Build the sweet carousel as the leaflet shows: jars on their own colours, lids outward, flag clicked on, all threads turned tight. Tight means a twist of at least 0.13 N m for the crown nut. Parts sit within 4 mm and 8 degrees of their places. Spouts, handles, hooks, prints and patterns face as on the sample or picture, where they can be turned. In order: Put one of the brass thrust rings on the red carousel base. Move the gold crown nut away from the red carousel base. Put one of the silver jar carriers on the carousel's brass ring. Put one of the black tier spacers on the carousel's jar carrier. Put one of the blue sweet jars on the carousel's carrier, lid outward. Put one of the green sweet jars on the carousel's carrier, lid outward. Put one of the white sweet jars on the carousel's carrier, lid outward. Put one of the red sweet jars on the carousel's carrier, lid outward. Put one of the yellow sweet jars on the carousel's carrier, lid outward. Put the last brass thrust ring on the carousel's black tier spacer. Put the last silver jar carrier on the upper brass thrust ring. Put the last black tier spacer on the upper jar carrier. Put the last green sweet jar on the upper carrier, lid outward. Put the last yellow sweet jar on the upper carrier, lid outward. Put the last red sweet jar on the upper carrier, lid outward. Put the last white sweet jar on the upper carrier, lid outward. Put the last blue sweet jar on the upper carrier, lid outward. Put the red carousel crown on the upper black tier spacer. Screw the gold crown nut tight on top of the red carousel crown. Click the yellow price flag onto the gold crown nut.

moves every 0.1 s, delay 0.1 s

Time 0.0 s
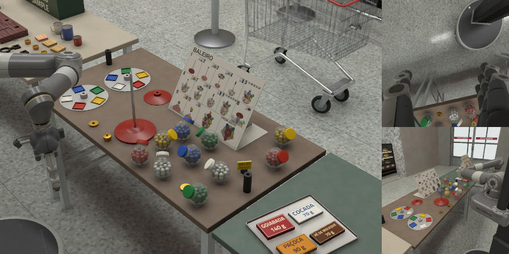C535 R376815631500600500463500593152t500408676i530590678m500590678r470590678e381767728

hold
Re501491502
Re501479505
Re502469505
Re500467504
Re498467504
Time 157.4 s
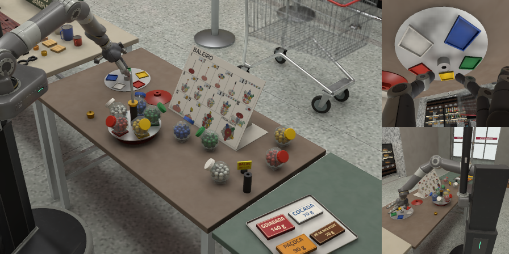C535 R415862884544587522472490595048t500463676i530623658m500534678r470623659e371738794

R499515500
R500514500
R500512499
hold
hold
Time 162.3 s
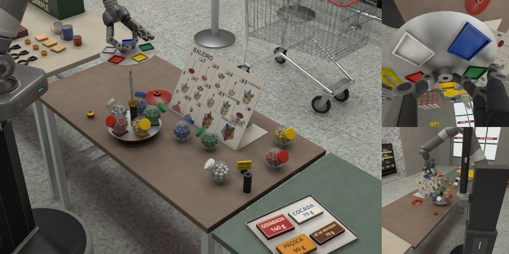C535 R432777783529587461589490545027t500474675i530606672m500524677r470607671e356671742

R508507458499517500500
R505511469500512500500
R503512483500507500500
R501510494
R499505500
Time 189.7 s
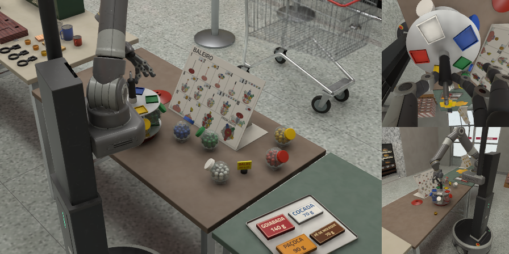C535 R434809768530590470580494560030t500471678i530594676m500524679r470594677e434680720

Rt500439499m500562501
Rt500452494m500551496r500498501
hold
Rt500489496m500512496
Rt500494497
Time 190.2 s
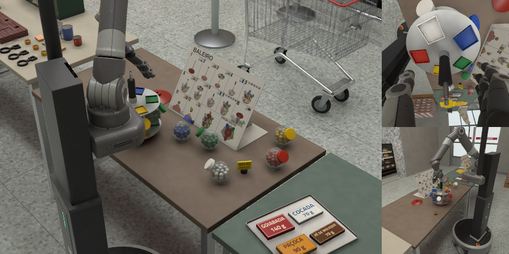C535 R434809768530590469580494560152t500410678i530591678m500587679r470591678e434680720

R500499500t500501498i500495500m500498499r500495500
R498495502t500510498i500487500m500489499r500487500
R497491504t500510499i500488500m500489499r500488500
R501487503501498500500t500510500i500489500m500489500r500489500
R508486500501495501500t500508500i500489500m500488500r500488500
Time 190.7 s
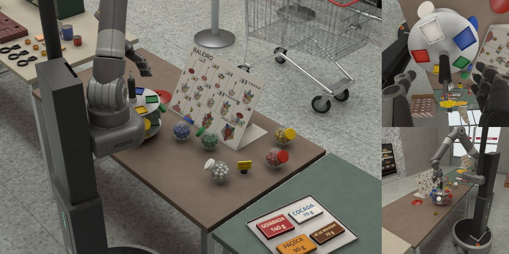C535 R433806769530590470579494561135t500419676i530578678m500578678r470578678e434679719

R520489493502492503500t500507500i500489500m500488500r500488500
R532495487503489504500t500506500i500489500m500488500r500488500
R542503483504485505500t500507500i500489500m500488500r500488500
R548511480505483505500t500508500i500490500m500495500r500495500
R551517479504482506500t500509499i500495500m500495500r500495500
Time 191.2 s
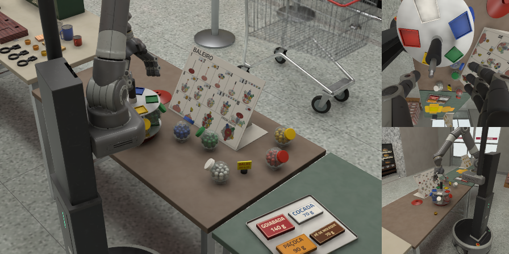C535 R449804764529594482565495576107t500429677i530561678m500559678r470559678e438672707

R551521480504482506500t500510499i500497500
R551524481504483506500t500501500i500499500m500499500r500499500
R550525480503483507500t500502500i500496500m500496500r500497500
R549526480502483507500t500503500i500499500m500499500r500499500
R549527480502483507500t500505500i500499500m500498500r500498500
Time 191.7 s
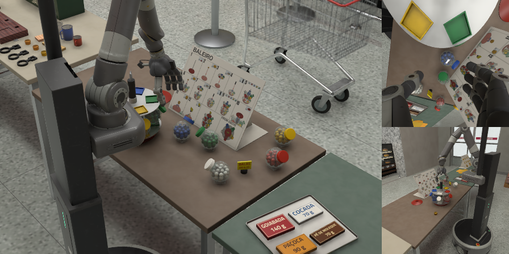C535 R477817753520598496536496593096t500436676i530556678m500556678r470556678e450670698

R549527481502483507500t500511500i500496500m500496500r500496500e547515490
R549527481501484506500t500503500i500499500m500499500r500499500e552519487
R549527481501484506500i500501500m500502500r500501500e553523484
R547526482500484507500
R541523485500486506500t500499500i500502500r500502500
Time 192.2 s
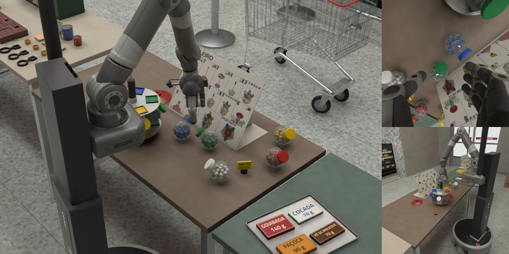C535 R506834742505600503502497600090t500442676i530555678m500555678r470555678e483682689

R533518487500489504500
R522512491500492502500
R512507495500495501500
R506503498
hold
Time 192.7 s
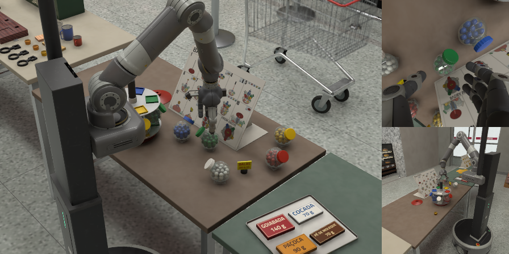C535 R517840737500600503488497599091t500442676i530556678m500556678r470556678e494690683

R500500500500500500500
R499500500
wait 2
R500505500
R499512500
R499523500
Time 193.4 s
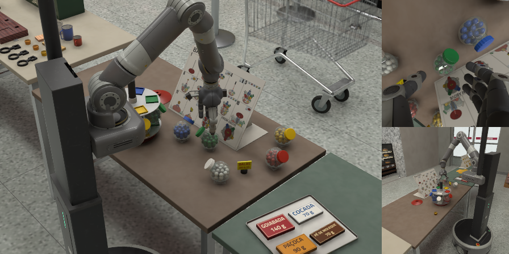C535 R517841737500600503488497599091t500442676i530556678m500556678r470556678e495691684

R500531501500499500500
R500534500
R500532500
R499524500
R500515500
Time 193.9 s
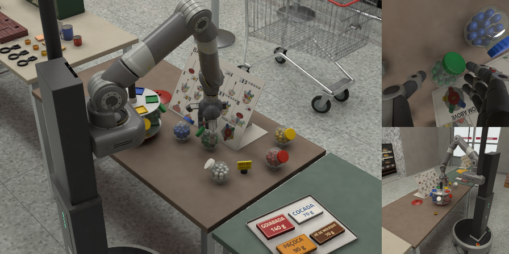C535 R517859738499600502488497599091t500442676i530556678m500556678r470556678e501703693

R500506500
R500501499
hold
hold
hold
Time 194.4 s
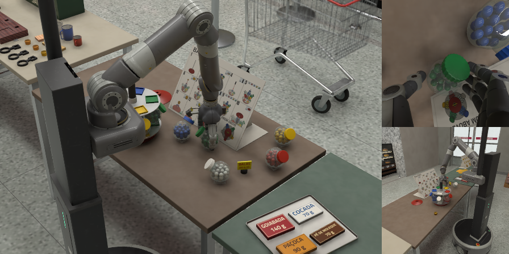C535 R517861738499600503488497599091t500442676i530556678m500556678r470556678e502704694

Rt500505500i500495500m500495500r500495500
hold
Ri500495500m500495500r500495500
Rt500505500i500495500m500495500r500495500
Rt500505500i500495500m500495500r500495500
Rt500505500i500495500m500495500r500495500
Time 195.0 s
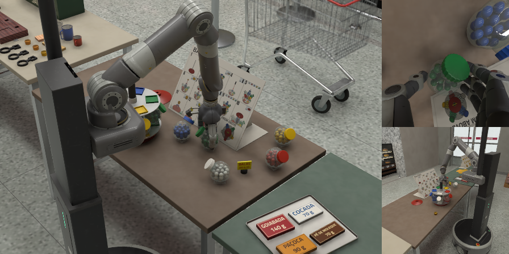C535 R517861738499600503488497599078t500448676i530549678m500549678r470549678e502704694

Rt500499500i500495500m500495500r500495500
Rt500499500i500495500m500495500r500495500
Ri500495500m500501500r500495500
Ri500495500m500501500r500495500
Ri500495500r500495500
Ri500495500r500495500
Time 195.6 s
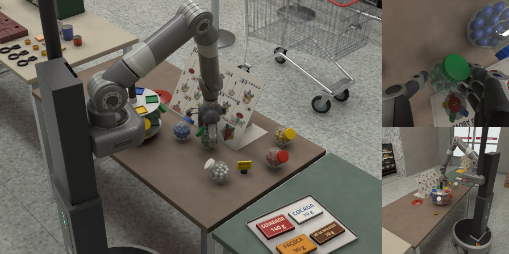C535 R517861738499600503488497599076t500448676i530541678m500547678r470541678e502704694

Ri500495500r500495500
Ri500494500r500495500
Ri500494500r500495500
Ri500499500r500499500
Rt500510499i500497499m500495500r500496499
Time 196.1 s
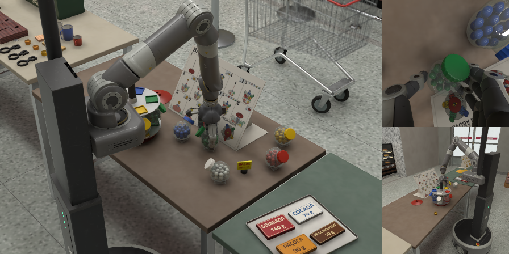C535 R517861738499600503488497599076t500447676i530534679m500547678r470535678e502704694

Rt500520497i500492498m500490499r500492498
Rt500527495i500488497m500487498r500488497
Ri500488497r500488497
R500497500t500526495i500485497m500486498r500485497
R500491500
R496481502500505500500i500486497
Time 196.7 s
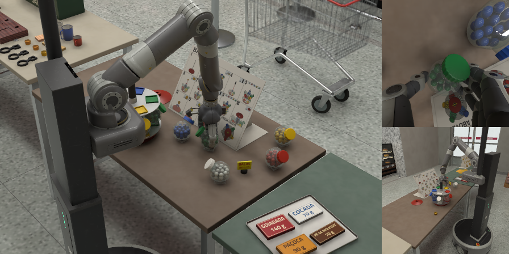C535 R517861738499600503488497599070t500451676i530533678m500545678r470534678e501703693

R490471504500512500500
R485463508500519500500
R479462511500526500500
R475463513500530500500
R474463513500531501500
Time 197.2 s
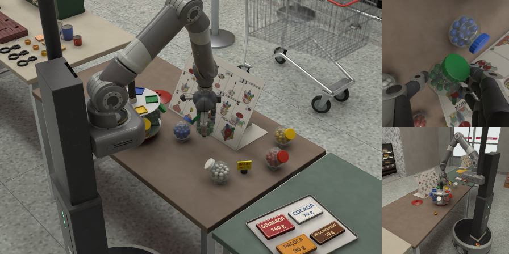C535 R511846741501600503516497599070t500451676i530533678m500544678r470534678e491691693

R475463513500531501500
R475464512500531501500
R475466513500531500500
R475469513500531500500
R475473513500531501500e473486498
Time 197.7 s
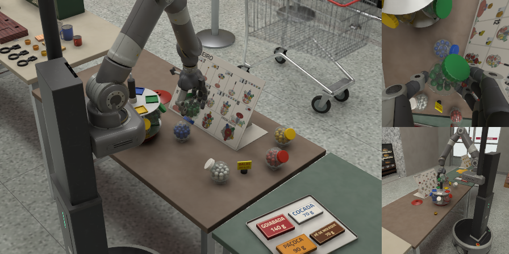C535 R497826748502600503570496571070t500451676i530533678m500544678r470534678e470676694

R476476513500531501500
R476479513500530500500
R475482513500530500500
R475485513500531500500
R475488513501531500500
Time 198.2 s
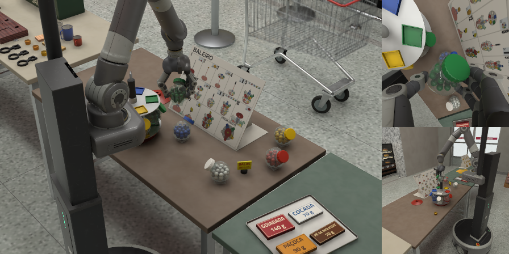C535 R481813756503600501599497513070t500451676i530533678m500544678r470534678e453669695

R475492513501531500500
R475495512500531500500
R476497513500531500500
R476498513500531500500
R475499512500530500500
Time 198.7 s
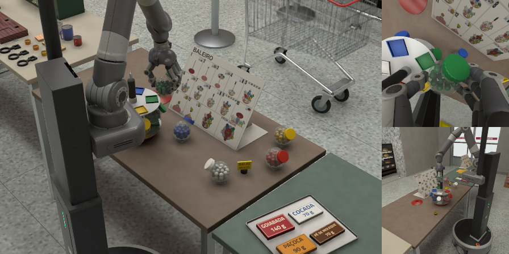C535 R467810763504600499589496454070t500451676i530533678m500544678r470534678e444669699

R475499513501530500500
R478501511501527500500
R483505508500522500500
R489508506500515500500
R494510503500507500500
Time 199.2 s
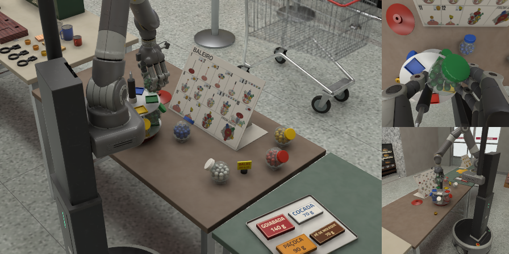C535 R456811769503600498558496419070t500451676i530533678m500544678r470534678e440670704

R498508500500502500500
R500503500
hold
hold
hold
hold
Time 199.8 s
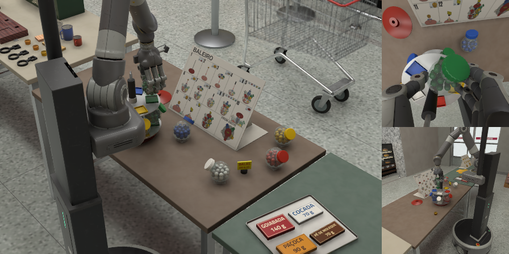C535 R455815770503600497553496415070t500451676i530533678m500544678r470534678e439672707

R501503499
R502507499
R501509499
R501508500
R500506500
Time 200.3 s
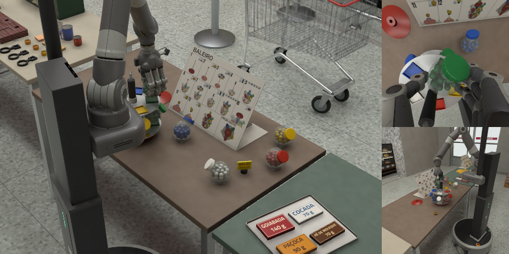C535 R455819770503600497553496415070t500451676i530533678m500544678r470534678e440673710

R500504500
R500502499
hold
hold
R500499500
R500499500500501500500
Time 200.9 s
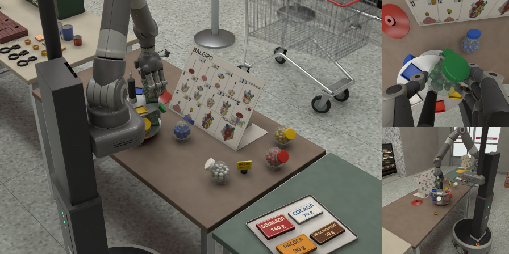C535 R455820770503600497553496415070t500451676i530533678m500544678r470534678e440674711

hold
hold
hold
R500500500t500520497i500490497m500490498r500489497
Rt500507499i500496499m500496499r500496499
Rt500499500i500501500m500501500r500501500
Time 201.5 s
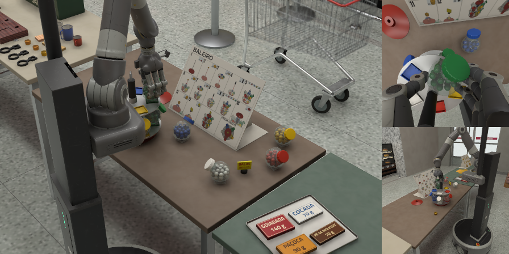C535 R455820770503600497552496415071t500451676i530533678m500545678r470534678e440674711

Rt500498500i500502500m500502500r500502500
Rt500497500i500503500m500503500r500503500
Rt500496500i500504500m500504500r500504500
Rt500488500i500521500m500511500r500520500
Rt500491500i500521500m500509500
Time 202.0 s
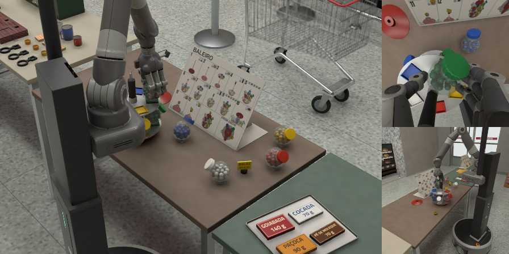C535 R455820770503600497552496415080t500446676i530538678m500549678r470539678e440674711

Rt500496500i500515499m500505500
Rt500502500i500505499
hold
hold
R500494500t500503500i500499500m500499500r500499500
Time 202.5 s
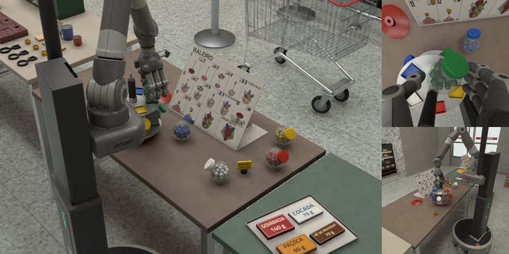C535 R455820770503600497552496415091t500441676i530557678m500556678r470556678e440674711

R500486500t500507500i500496500m500496500r500497500
R500475500t500503500i500498500m500498500r500499500
R500466499t500500501
R500464499t500498500m500501500
R500468500
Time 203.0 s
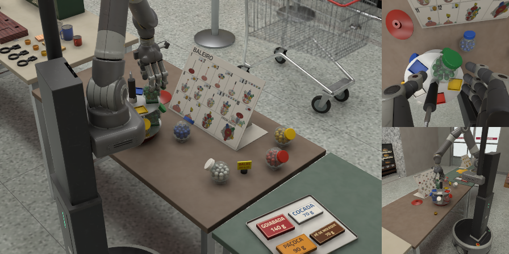C535 R455808770503600498552496415086t500444676i530554678m500554678r470554678e438670704

R501478500
R504487498499499501500
R515491495500496501500
R526492491500493500500
R539493486500490500500
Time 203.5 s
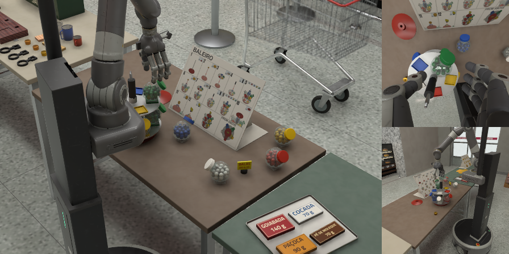C535 R460798768503600498556497417087t500443676i530554678m500554678r470554678e437666696

R549495483500488500500
R555498481500487500500
R557499481499486500500
R557499480499485500500
R556499480500486500500
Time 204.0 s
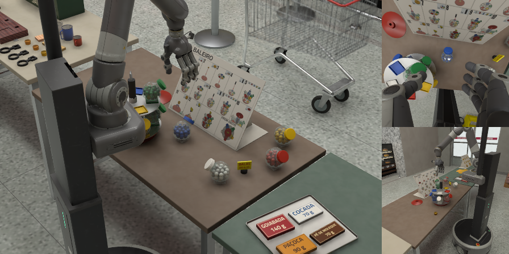C535 R491796757503600498577497436087t500443676i530554678m500554678r470554678e447667692

R557499480500486500500
R557499480500485499500
R557500480500485499500e527508496
R557500480500486500500
R557500480500486500500
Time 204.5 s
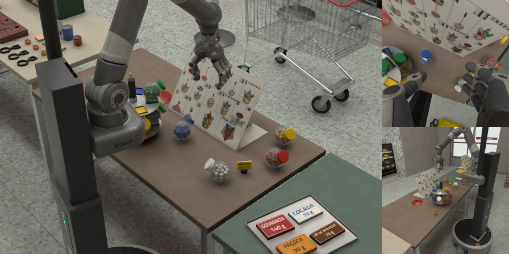C535 R523795746502600499591497459087t500443676i530554678m500554678r470554678e462671691

R557501481500486499500
R557504483500486499500
R557509485500486500500
R556516488500486500500
R555522491500486499500
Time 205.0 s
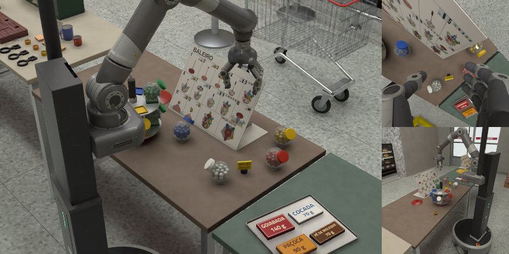C535 R555800737502600500599498486087t500443676i530554678m500554678r470554678e481682691

R552528495500487499500
R549534498500488499500
R545539502501488499500
R542543505501489499500
R539545507500491499500
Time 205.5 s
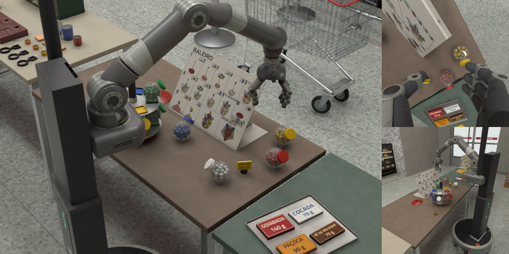C535 R579816736501600500600499508087t500443676i530554678m500554678r470554678e499700693

R536546509500492498500
R530541509501492498500
R524533507501494499500
R516522505500496499500
R510514504
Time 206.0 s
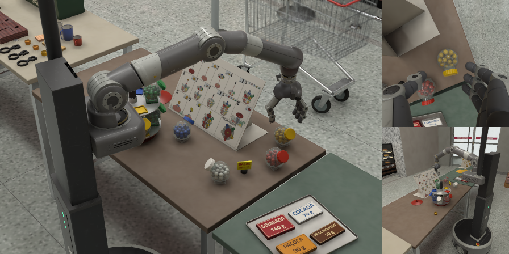C535 R596838739501600500598499521087t500443676i530554678m500554678r470554678e513730697

R504505503500499498500
R501501501
hold
hold
hold
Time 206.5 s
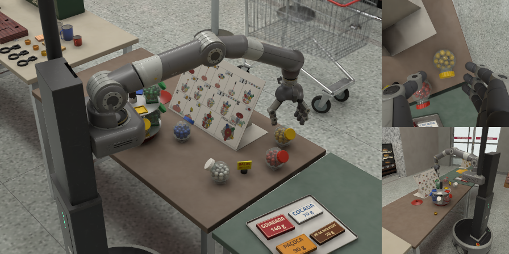C535 R598840740503600500597497523087t500443676i530554678m500554678r470554678e514736699

R500505501
R500512501
R500523501
R500532500
R499535500
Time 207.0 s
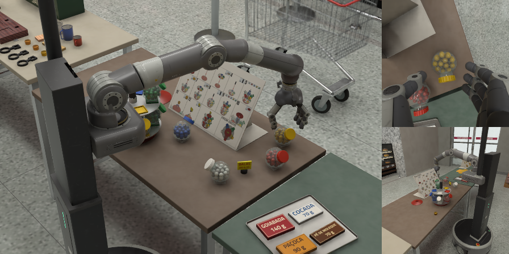C535 R598850740503600500597497523087t500443676i530554678m500554678r470554678e515743699

R500533500
R500524500
R500515500
R500506500
hold
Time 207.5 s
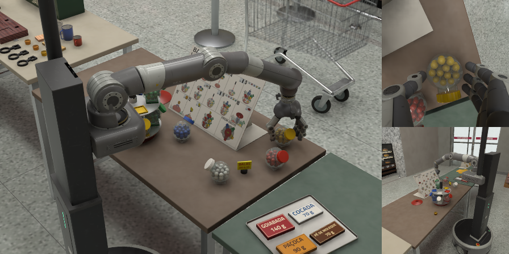C535 R598861740503600500597497523087t500443676i530554678m500554678r470554678e515752700

hold
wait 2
Rt500509500i500491500m500492500r500492500
Rt500512500i500488500m500488500r500488500
Rt500512500i500488500m500488500r500488500
Rt500506500i500495500m500495500r500495500
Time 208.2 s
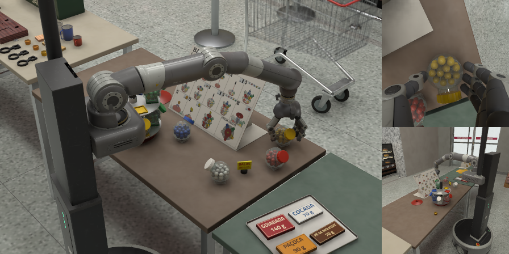C535 R598861740503600500597497523072t500451676i530545678m500546678r470546678e515752700

Rt500505500i500499500m500499500r500500499
Rt500514498i500495499m500495499r500497499
Rt500523495i500489498m500489498r500492498
Rt500522495r500492499
R500496500t500525494i500483497m500482497r500490498
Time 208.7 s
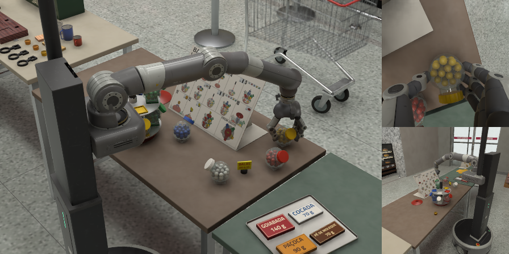C535 R598862740503600500597497523066t500456675i530545678m500546678r470537677e515752700

R500491500i500481497r500492499
R497483496m500481497
R491475489r500497500
R484470481
R478471474
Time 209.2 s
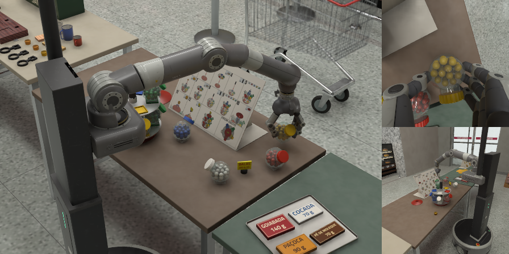C535 R595854737503600500597497523066t500456675i530545678m500546678r470532676e515742699

R475474470
R471473466500501501500e489448475
R467469463
R464468463
R461469466
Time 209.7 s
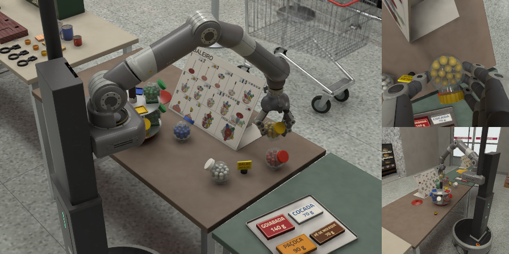C535 R578836717504600501597496522066t500456675i530545678m500546678r470532676e506705684

R456471472499501501500
R451473479
R446476488
R444479496500501502500
R443484505
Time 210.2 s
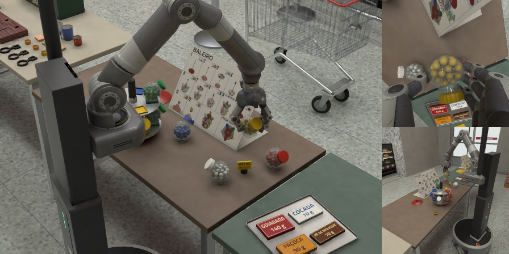C535 R550823707504600501598496521066t500456675i530545678m500546678r470532676e486681677

R443487511499501501500
R443490517
R444492521
R444493522500501501500
R444493521
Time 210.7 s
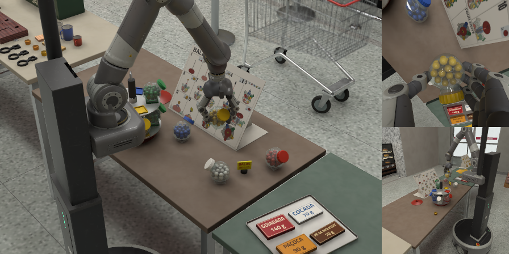C535 R518818716504600500598496519066t500456675i530545678m500546678r470532676e467670681

R445493521
R445493522
R445494522500501501500
R444494521
R444493521
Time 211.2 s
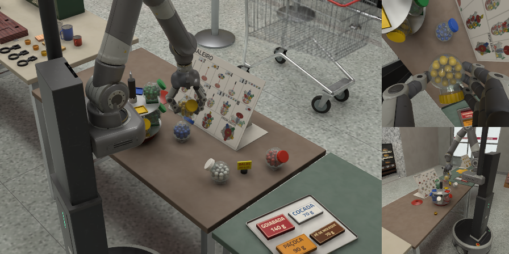C535 R490815727504600499598496518066t500456675i530545678m500546678r470532676e453665682

R445493521500501501500
R445493522
R445493521
R447493521500500501500
R451494519
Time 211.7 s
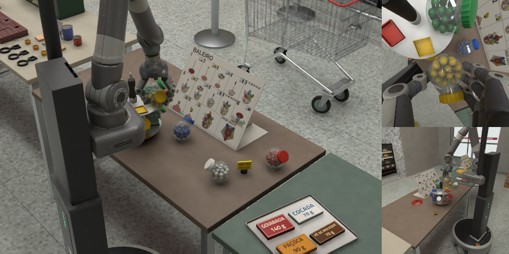C535 R460811739504600499598496517066t500456675i530545678m500546678r470532676e441663683

R461499515500501501500
R472504512
R485509506
R495510502
R499506500
